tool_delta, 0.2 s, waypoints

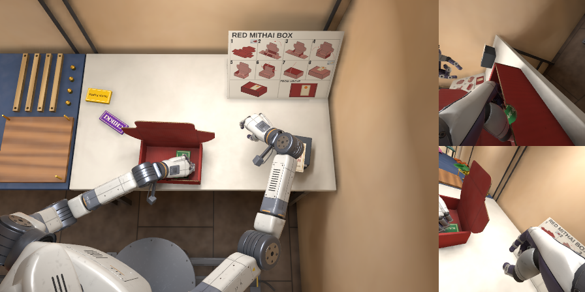R 97 1211 427, -23 96 17, -58 -27 77, 14, tips 15 26 124, 15 67 125, 6 43 74, -10 40 66, -22 39 59. L -144 1371 345, 2 87 50, -100 0 4, 46, tips 15 -5 125, 15 -88 126, 6 -44 74, -10 -40 66, -21 -39 59. Base. Camera 2188, 0 96 29, 100 0 0

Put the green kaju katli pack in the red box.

R500500500500500500501t500501500i500500500m500500500r500500500l500500500 L500500500500500500492t500498500i500502500m500500501r500500501l500500501
